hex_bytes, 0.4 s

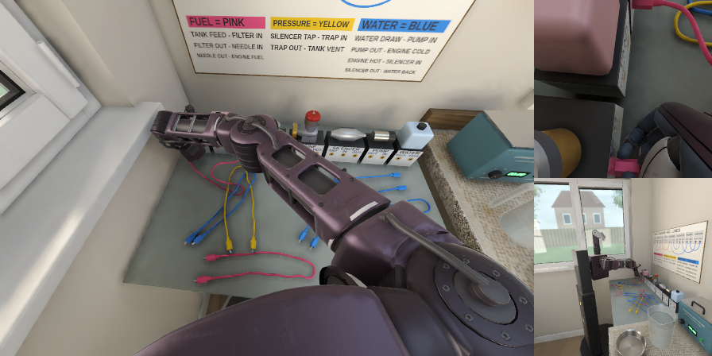R -266 496 469, -47 59 65, 60 76 -26, 0, tips 3 30 91, 15 47 94, 6 37 53, -8 36 47, -18 35 42. Base. Head -18 56. Camera 530, -1 83 56, 100 2 0

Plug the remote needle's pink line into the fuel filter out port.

7F18018177FF8037FCFFF7F27D18327EE83083A8008008138067FE80E7FD80080C7FF80C804800800
